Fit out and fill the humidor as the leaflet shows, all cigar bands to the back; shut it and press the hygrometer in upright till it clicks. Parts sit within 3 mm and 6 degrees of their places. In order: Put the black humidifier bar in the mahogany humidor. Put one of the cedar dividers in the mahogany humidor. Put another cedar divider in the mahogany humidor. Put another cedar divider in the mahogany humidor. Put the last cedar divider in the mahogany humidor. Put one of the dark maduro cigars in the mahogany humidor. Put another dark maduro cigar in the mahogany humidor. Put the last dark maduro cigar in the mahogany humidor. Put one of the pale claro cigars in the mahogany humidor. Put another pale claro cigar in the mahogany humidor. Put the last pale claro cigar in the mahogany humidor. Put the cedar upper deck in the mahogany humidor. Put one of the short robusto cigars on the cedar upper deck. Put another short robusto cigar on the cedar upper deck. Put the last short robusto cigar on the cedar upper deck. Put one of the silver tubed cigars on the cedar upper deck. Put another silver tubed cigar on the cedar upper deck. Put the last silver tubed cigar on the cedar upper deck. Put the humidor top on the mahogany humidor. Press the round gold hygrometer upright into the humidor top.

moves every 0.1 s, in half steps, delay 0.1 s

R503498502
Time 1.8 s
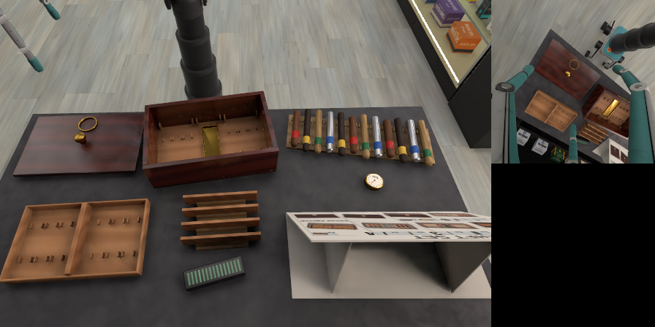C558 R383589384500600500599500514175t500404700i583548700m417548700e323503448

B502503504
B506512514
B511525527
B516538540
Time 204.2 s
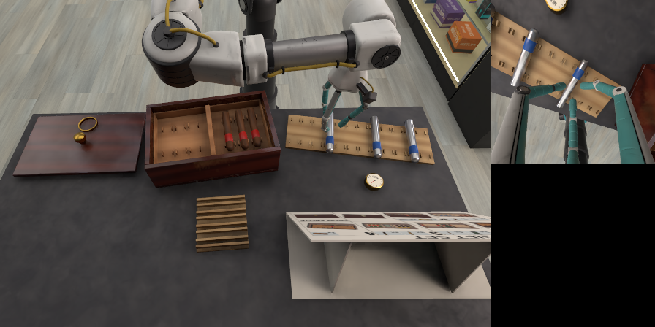C558 R553654381500600500401500516034t500476699i520511699m480512700e466582365

R500498503
hold
R500500503
R500506503
R499516502
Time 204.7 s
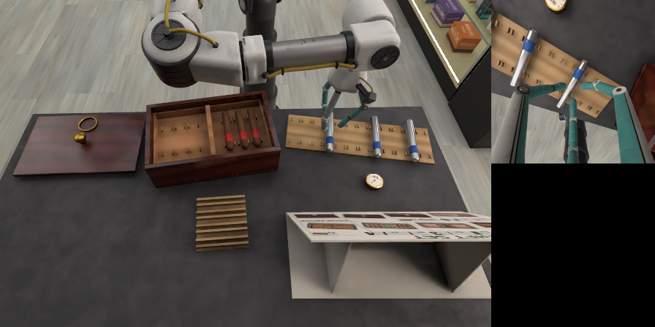C558 R553654381500600500401500516034t500476699i520511699m480512700e465582365

R499526502
R499534502502500501500
R498536503
R499532504
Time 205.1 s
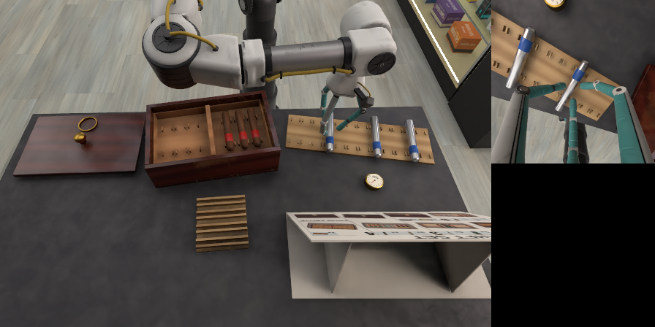C558 R552658381500600500401500516034t500476699i520511699m480512700e465584366

R500522503
R500512503
hold
hold
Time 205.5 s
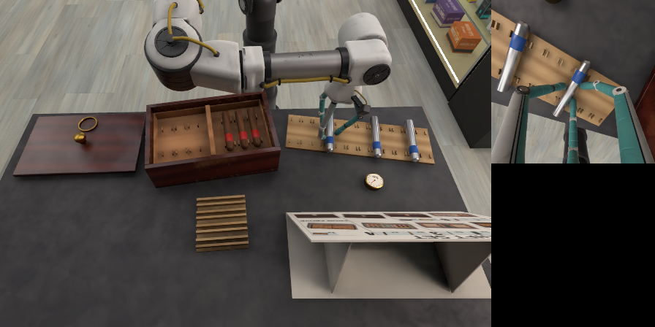C558 R552662381499600501401499516034t500476699i520511699m480512700e465586367

hold
Rt500505500i496498500m504498500
hold
Rt500501500i498499500m502499500
Rt500503499i496497499m504497499
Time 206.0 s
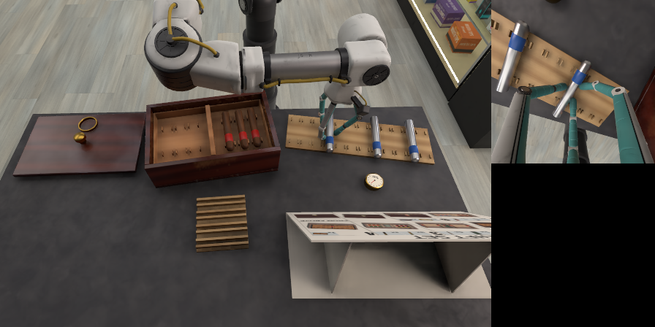C558 R552663381500600501401499516028t500479700i518511700m482511700e465586367

Rm504497498
Rt500505499i495497498m505496498
Ri497497499m503497499
hold
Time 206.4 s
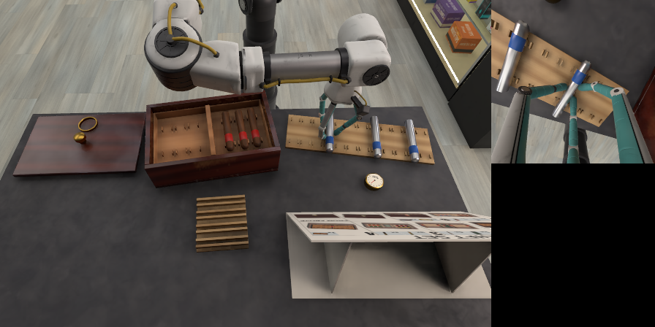C558 R552663381500600501401499516025t500479699i515510699m485510699e465586367

Ri499497500
hold
hold
R500480503i498497499m503497499
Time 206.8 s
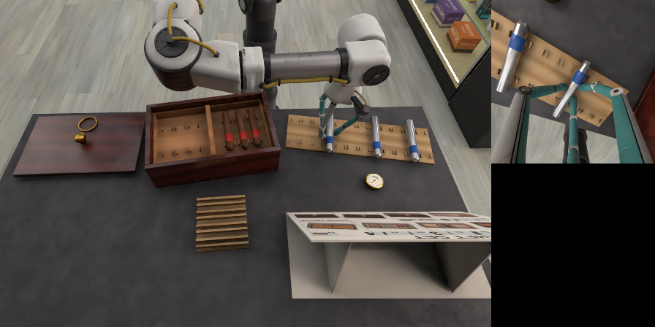C558 R552663381500600501401499516024t500480699i515510699m485510699e465586367

R500460503
R500426503498498499500
R500400503498494499500
R493380503500492500500
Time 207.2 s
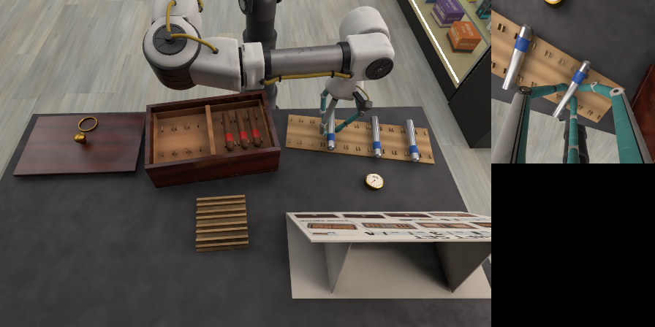C558 R552655381500600500401500516023t500480699i514509699m486510699e465582365

R480376501500490500500
R449396496500488500500
R417420493500488500500
R388456490500488500500
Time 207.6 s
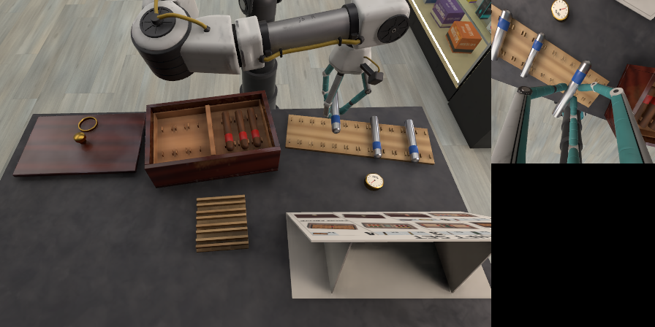C558 R549638380501600500401501511023t500480699i514509699m486510699e462575363

R376478489501488498500
R369496489501490498500
R370500487500490500500
R370502487500490500500
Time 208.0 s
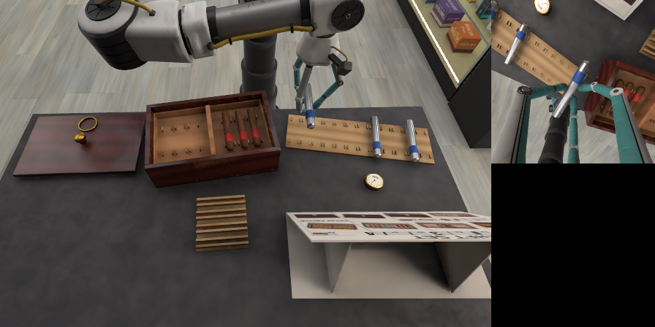C558 R530633378502600500400502504023t500480699i514509699m486510699e441571366

R370502487502490501500
R370502487502490501500m501497499
R370502487500490500500
R369502489500490500500
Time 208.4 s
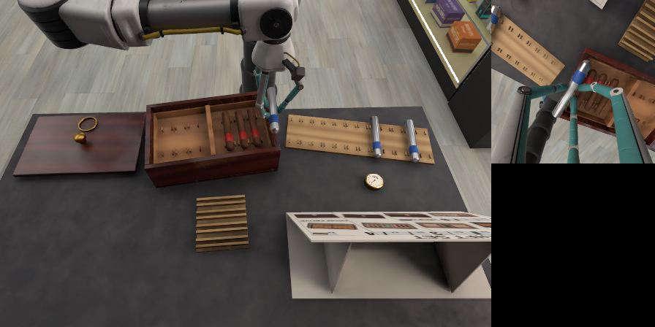C558 R508634375502600500400502498023t500480699i514509699m486509699e418566376

R369502489500490500500
R370502487500490500500
R372502489500490500500
R373500487500490500500
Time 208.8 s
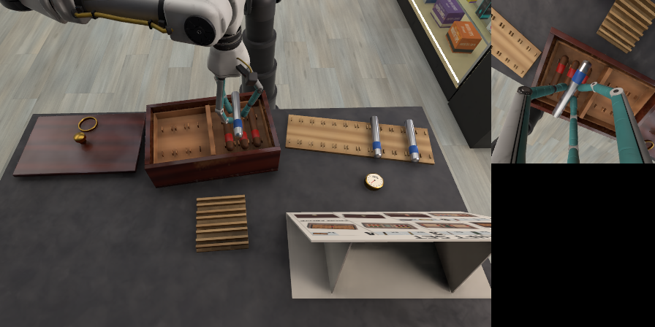C558 R483635372503600500400503491023t500480699i514509699m486509699e393554396

R379500489500492500500e427438608
R399500491500492500500e447450590
R426500495e466468566
R458498497
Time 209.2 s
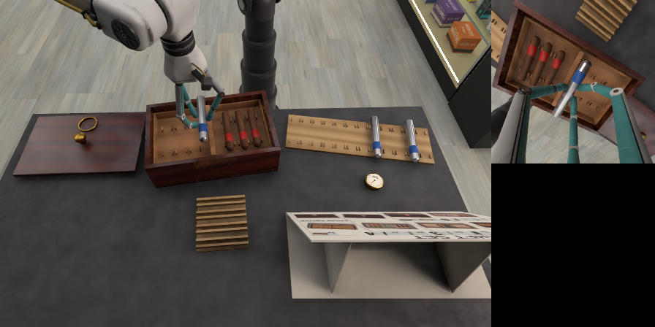C558 R465635370503600501401503487023t500480699i514509699m486509699e385546409

hold
hold
hold
Rm500496500
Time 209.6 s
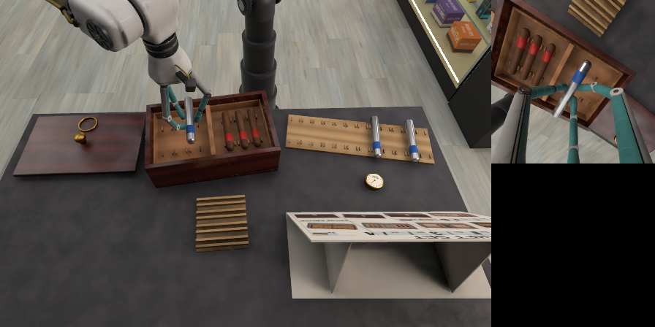C558 R459635370503600501401503486023t500480699i514509699m486509699e383544413

hold
R503506502
R503518502
R502536501498500499500
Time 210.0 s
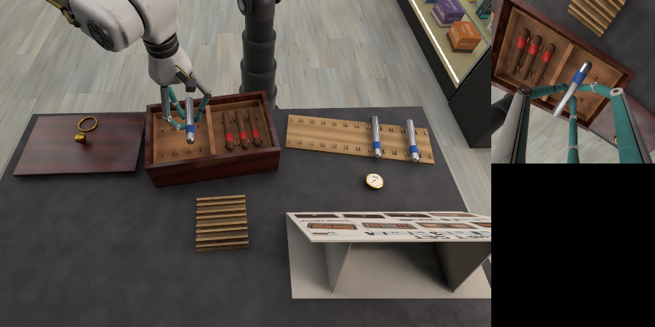C558 R460636370503600501401503486023t500479699i514509699m485509699e383544413

R502552501
R500556503
R502552504
R502540501
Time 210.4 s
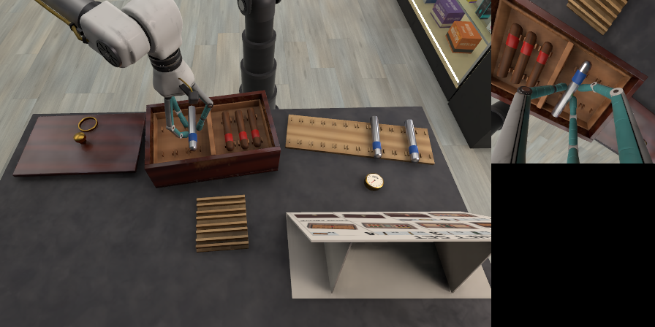C558 R460644370503600500401503486023t500479699i514509699m485509699e383545412

R500528503
R500516503i500497500m502497499
hold
hold
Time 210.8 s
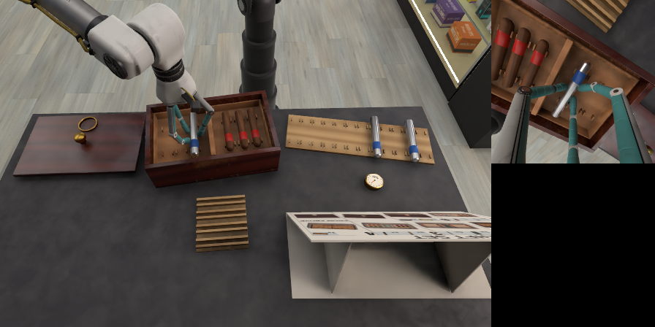C558 R460649369503600500401503486023t500479699i514509699m486509699e384546410

hold
Rt500503499m501498499
Rt500501500i500499500m500499500
Rt500499500i501500500m499500500
Rt500499500i501501500m498501500
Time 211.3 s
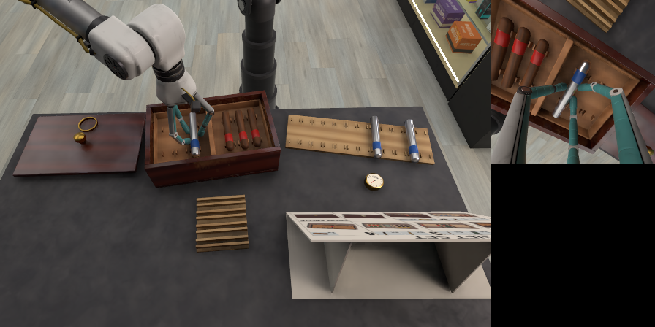C558 R460649369503600500401503486024t500479700i514509699m486509699e384546410

Rt500498500i502501500m498501500
Rt500498500i503502500m497501500
Rt500497500m497501500
Rt500499500i502501500m498501500
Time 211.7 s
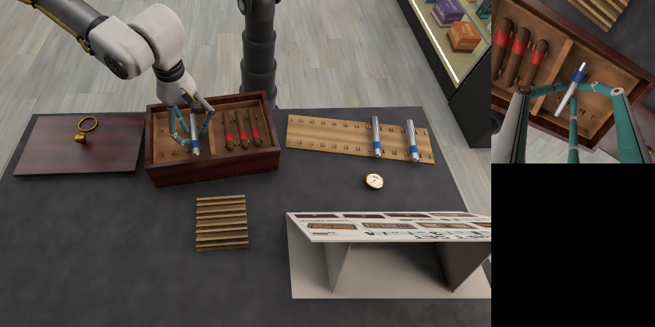C558 R460649370503600500401503486029t500477700i516510699m484510699e384546410

Ri503501500m497501500
hold
hold
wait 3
R500478503
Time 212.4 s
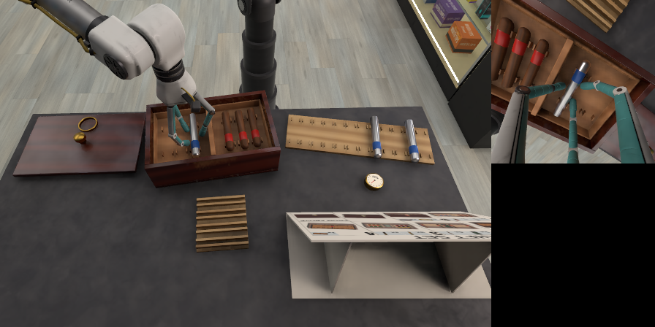C558 R460649370503600500401503486035t500475700i520512699m480512699e384546410

R503456502
R506420502500502500500
R517398504500504500500
R553406505500508500500
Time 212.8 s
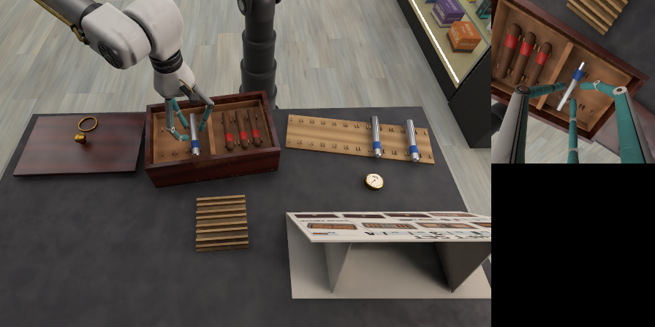C558 R460642369503600500401503486035t500475700i520512699m480512699e384545411

R592434508500508500500
R626470508502508501500
R641492508500508503500
R644504510500510503500e598568380
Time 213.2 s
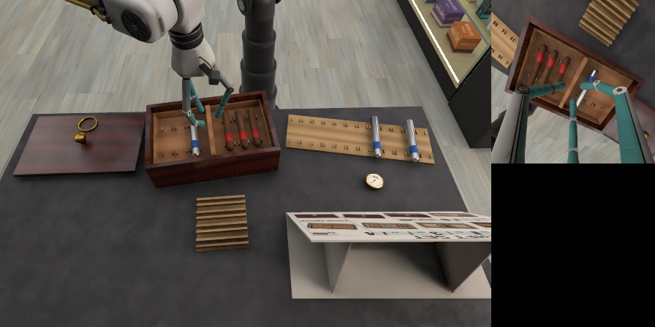C558 R475631370504600500400504491035t500476700i520512699m480512699e388549404

R643506512499510502500
R641506511500508500500
R641508511500508500500
R643508512500508500500
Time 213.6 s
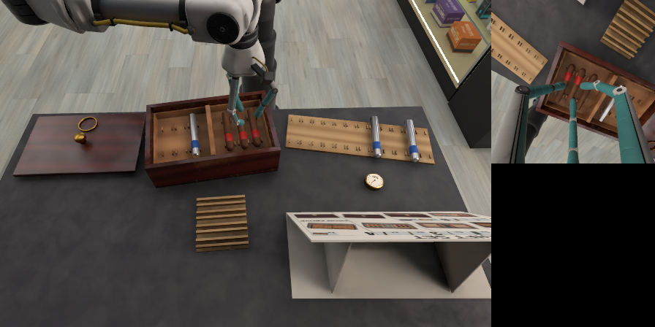C558 R498633371502600500400502496035t500476700i520512699m480512699e406561383

R644508510499508502500
R644508510499508502500
R641508511497508500500
R641508511498508499500
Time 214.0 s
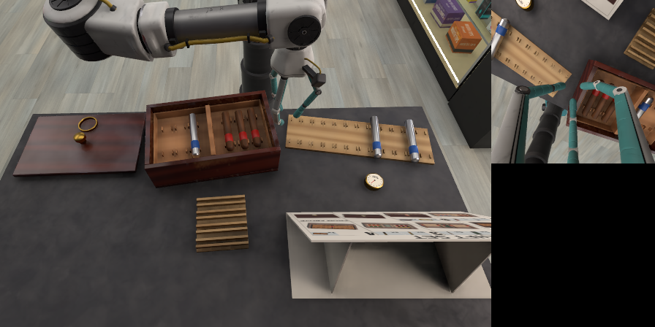C558 R522635372501600500400501501035t500476700i520512699m480512699e431569370

R641506511498508499500e635518470
R641508511500510500500
R641508511500510500500
R641508511498508499500
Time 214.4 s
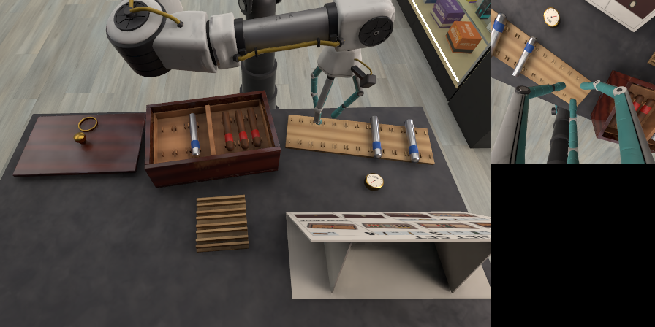C558 R546636374501600500400501506035t500476700i520512699m480512699e455574364

R641508511498508499500
R641512511498508499500
R637522510498510499500
R614548508498508499500
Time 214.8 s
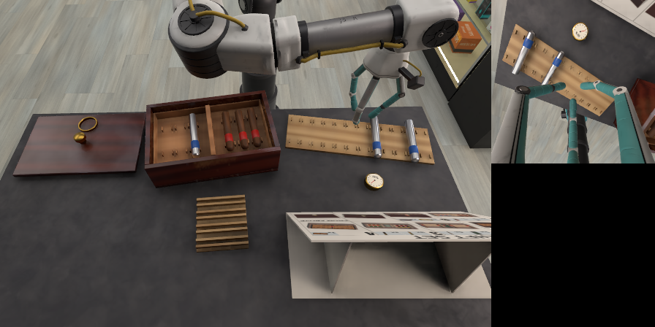C558 R570638375500600501401500511035t500476700i520512699m480512699e479575364

R585574508498508499500
R547582506498506499500
R522570503498504499500
R503542502
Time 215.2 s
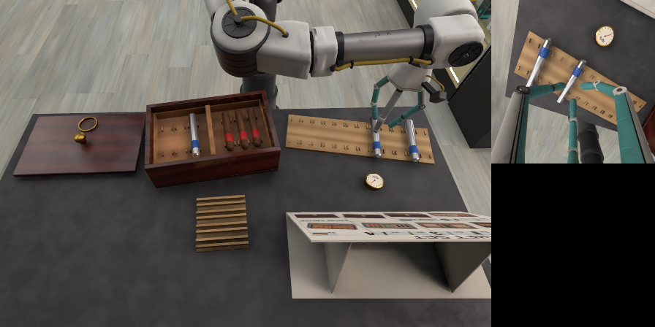C558 R584651376500600500401500516035t500476700i520512699m480512699e495580369

hold
R499504504
hold
hold
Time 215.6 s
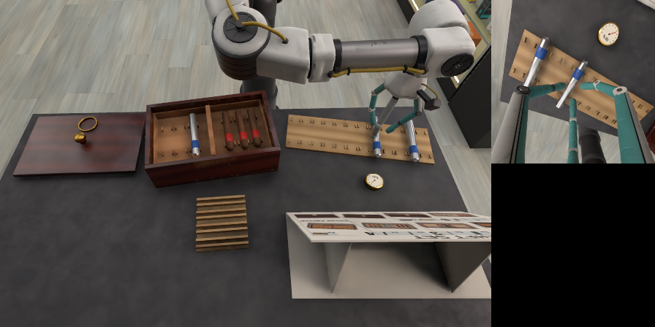C558 R584654376500600500401500516035t500476700i520512699m480512699e495582369

R500498503
R500500503
R500504503
R500514503
R499526504
R499534504
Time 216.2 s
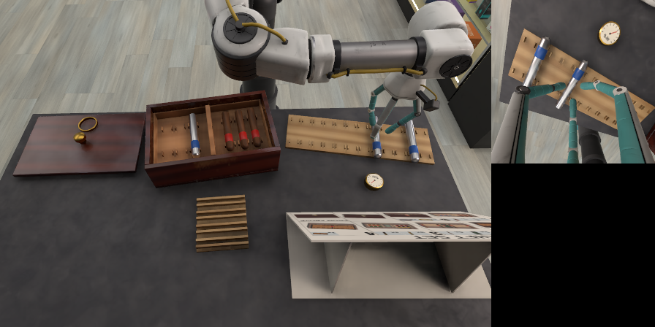C558 R584655376500600500401500516035t500476700i520512699m480512699e495583369

R500536503
R500530503
R500522503500502500500
R500512503
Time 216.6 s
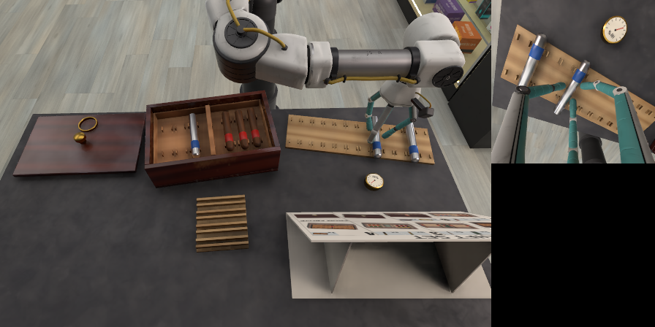C558 R584661376500600500401500516035t500476700i520512699m480512699e495585370

R500504503
hold
hold
Rt500506500i496497500m503498501
hold
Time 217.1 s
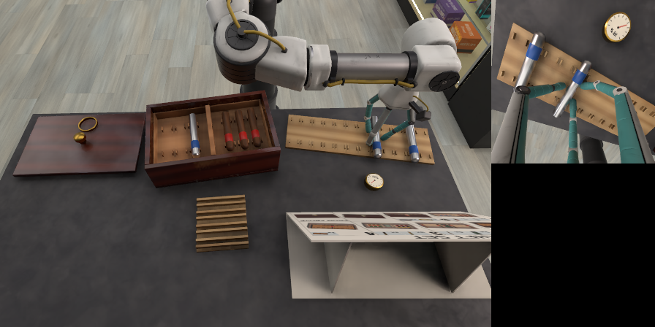C558 R584663376500600500401500517035t500476700i520512699m480512699e495586370

Rm504498500
Rt500503498i496498498m504497498
Rt500504498i496497498
Rt500506499i495496499m504496499
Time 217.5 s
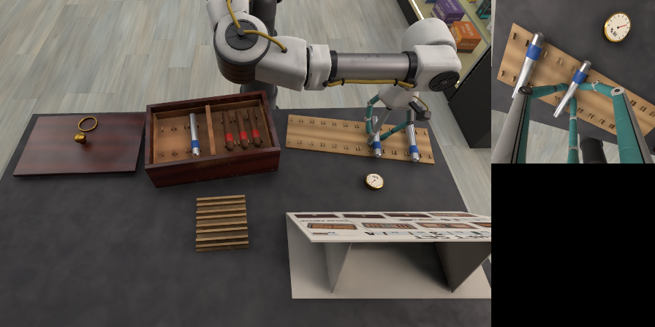C558 R584663376500600500401500517027t500480700i517510699m483511699e495586370

Rt500506499i498497500
Rt500505499
hold
hold
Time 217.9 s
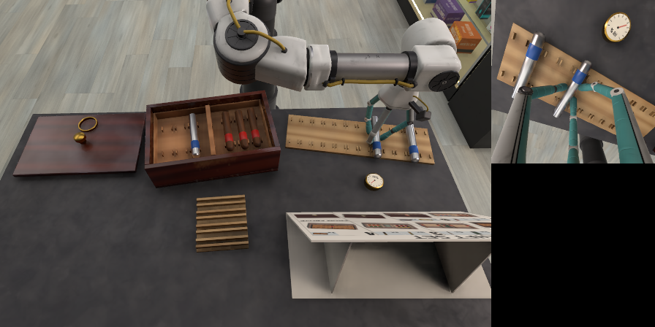C558 R584663376500600500401500517025t500480700i515510699m484510699e495586370

R500478503i499496499m502496499
R500456503
R500418503498496499500
R493392503500494500500
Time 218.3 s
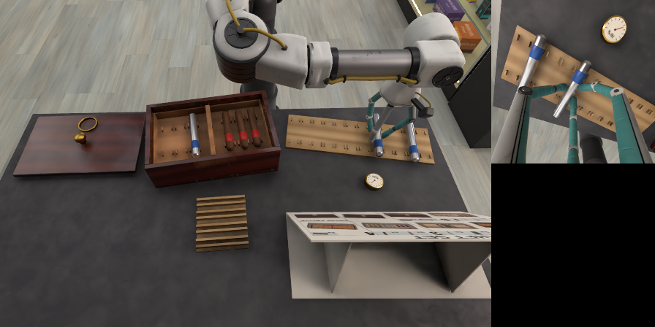C558 R584659376500600500401500516025t500480700i515510699m484510699e494584370

R468384500500492500500
R434396500500492500500
R397430497500490500500m501496499
R373458494500490500500
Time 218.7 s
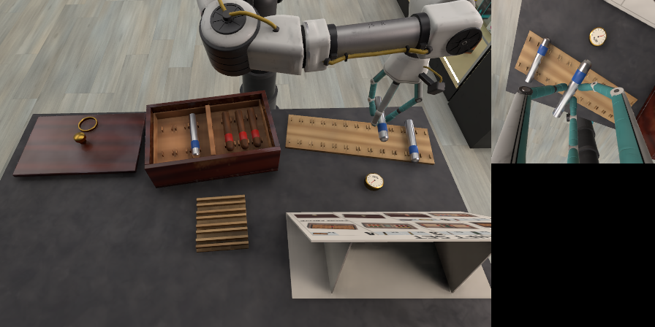C558 R575640375501600499401501511025t500480700i515509699m484510699e486575365

R361482493500490500500
R357492495500492500500
R359494497500492500500
R359494497502492501500
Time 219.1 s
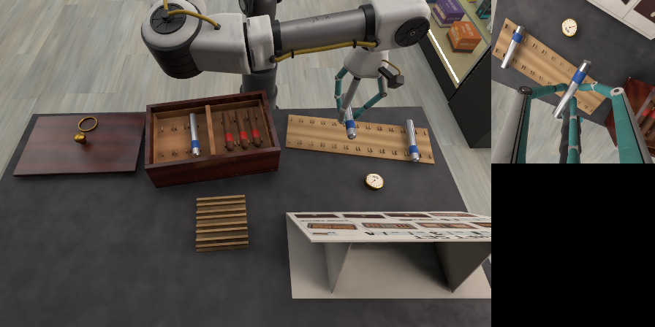C558 R551638374502600499400502506025t500480700i515509699m484510699e462574363

R360494495502492501500
R360494495500492500500
R359494497500492500500
R357494495500492500500
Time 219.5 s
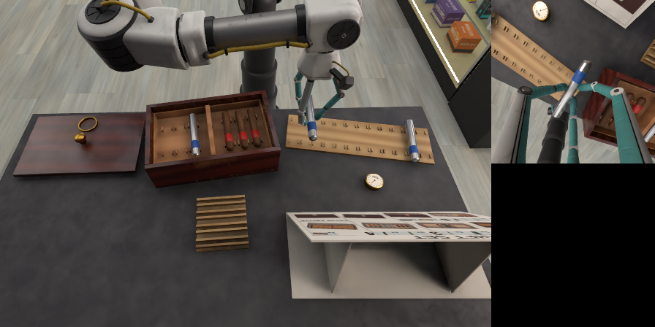C558 R531637373503600499400503502025t500480700i515509699m484510699e444572366

R360494495501492498500
R360494495503492500500
R360494495500492500500
R359494497500492500500
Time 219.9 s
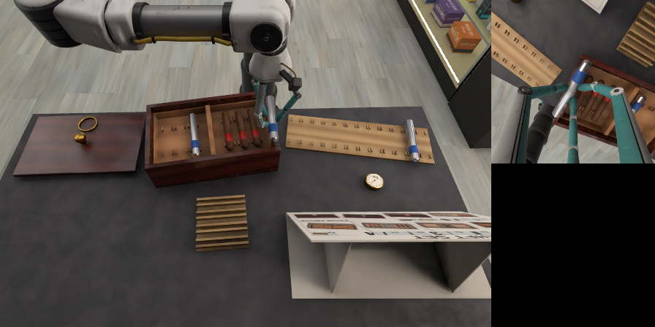C558 R507637371504600500400504497025t500480700i515509699m484510699e418567376

R357494495500492500500
R357494495502492501500
R358492494502492501500
R360494495500492500500
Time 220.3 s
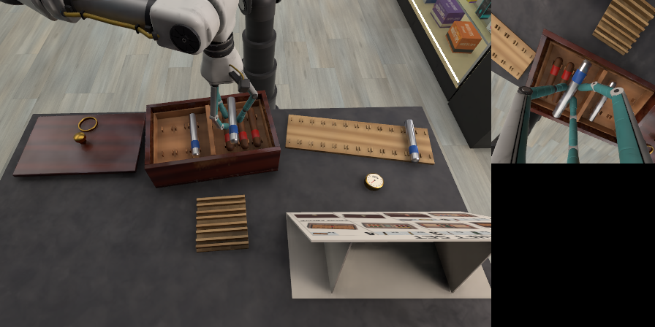C558 R482636370504600500400504492025t500480700i515509699m484510699e397557392

R363494494500492500500
R366494497500492500500e438430617
R389494496501494498500e453448599
R416494498501494498500
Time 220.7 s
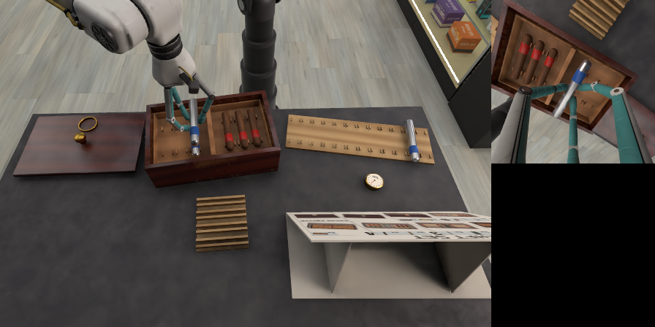C558 R457635369505600501401505487025t500480700i515509699m484510699e382542416

R454496500
hold
R496498502499500502500
hold
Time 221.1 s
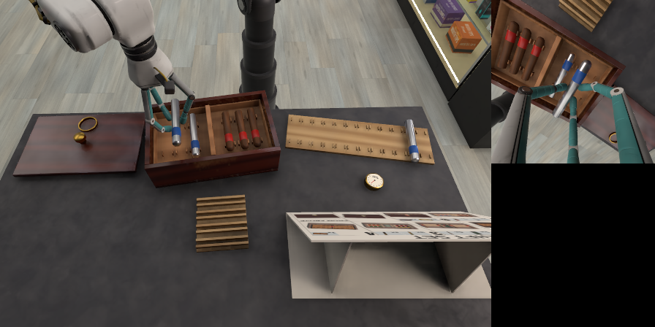C558 R451635368506600501401506486025t500480700i515509699m484510699e380540421

hold
hold
R503510502
R502526501
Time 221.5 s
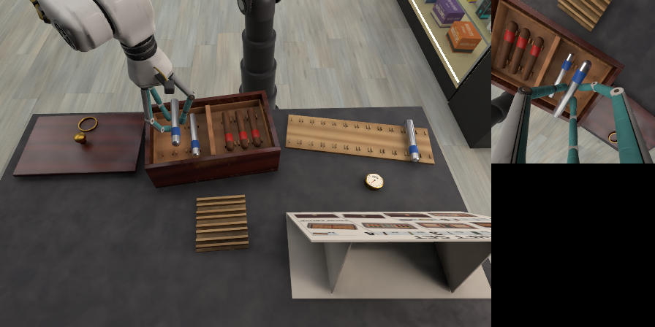C558 R451635368505600501401505486025t500480700i515509699m484510699e380539421

R500546503
R500556503
R500554503
R500546503498500499500
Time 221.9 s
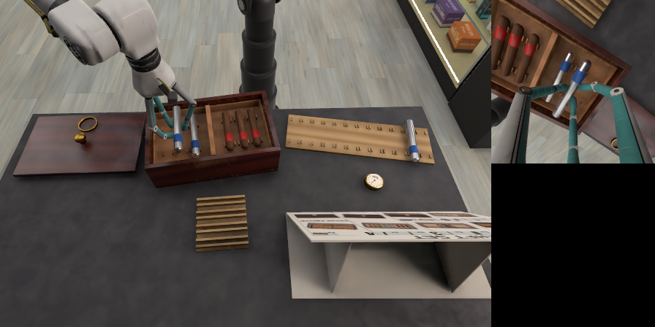C558 R451643368505600501401505486025t500480700i515509699m484510699e380540419

R502532501
R502522501
hold
R502504504
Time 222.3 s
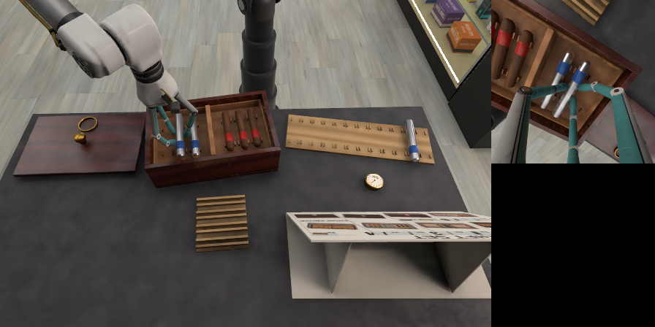C558 R451649368505600500401505486025t500480700i515509699m484510699e381541417

hold
hold
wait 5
Rt500504499i500497500m500497500
Rt500501500i500499500m500499500
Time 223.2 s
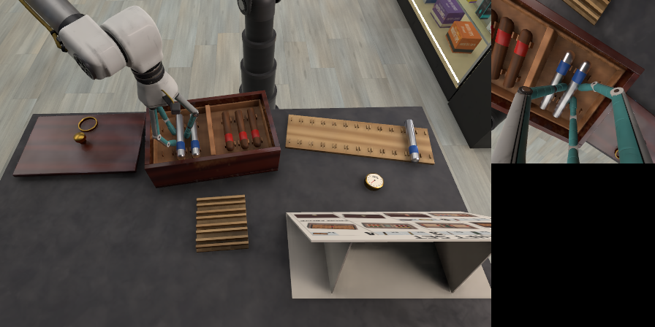C558 R451649368505600500401505486025t500480700i515509699m484510699e381541417

Rt500499500i501500500m499500500
Rt500499500i501501500m499501500
Rt500498500i502501500m498501500
Rt500498500i503501500m497501500
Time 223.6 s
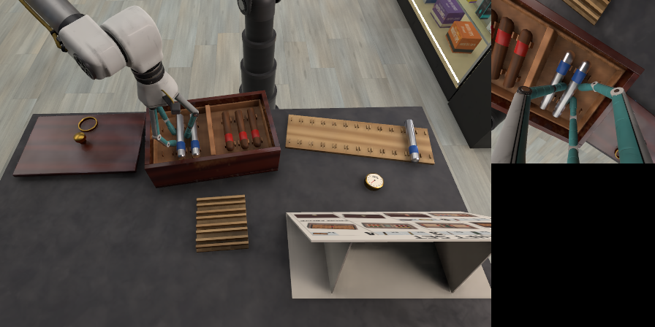C558 R451649368505600500401505486027t500478700i516510699m484510699e381541417

Rt500497500i503501500m497501500
Rt500499500i503501500
Rm498501500
hold
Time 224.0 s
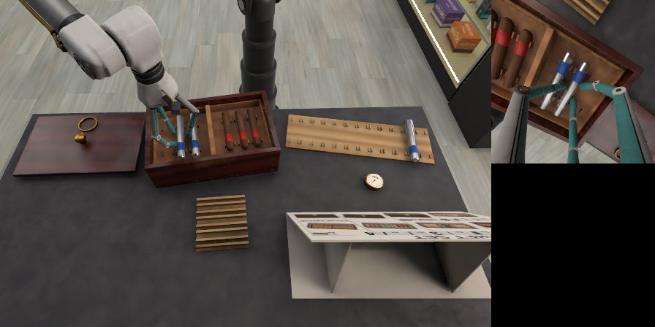C558 R451649368505600500401505486034t500476700i520511699m480512699e381541417

hold
Ri501500500
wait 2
R502480504
R502458504
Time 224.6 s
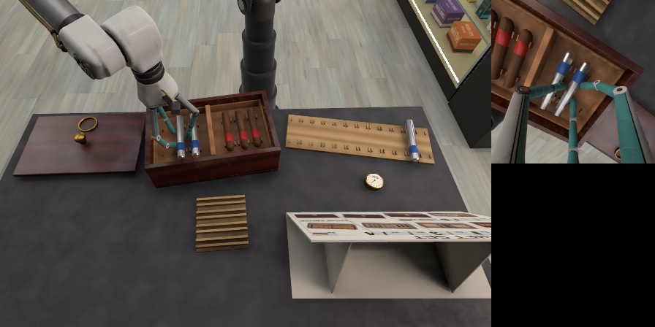C558 R451649368505600500401505486035t500476700i521512699m479512699e381541417

R502424504500502500500
R509402504e493492524
R544408504500506500500
R584432505500506503500
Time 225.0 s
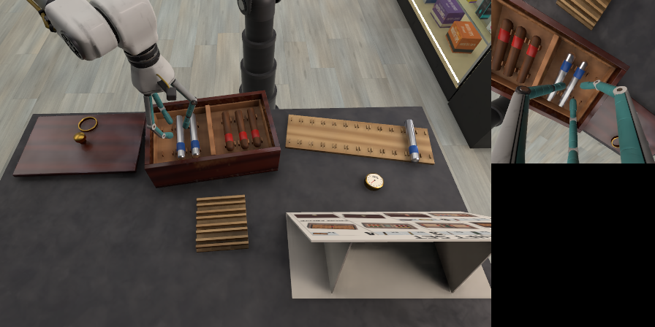C558 R452637368505600500401505487035t500476700i521512699m479512699e380539420

R617468503500508503500
R634492503500508503500
R637508506502508501500
R636512507500508500500
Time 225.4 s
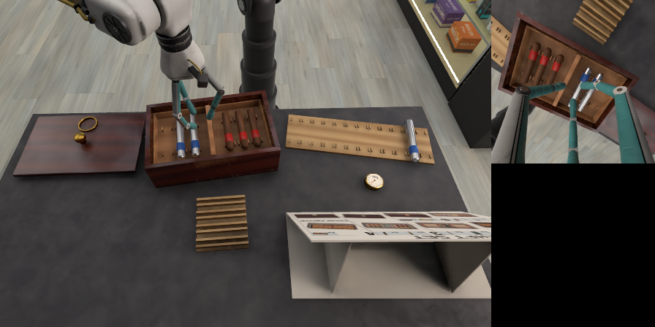C558 R470632369504600500400504491035t500476700i521512699m479512699e385547408

R636512507499506502500
R637512506499506502500e601566397
R637510506499506502500e611560404
R636512507499508502500e617552413
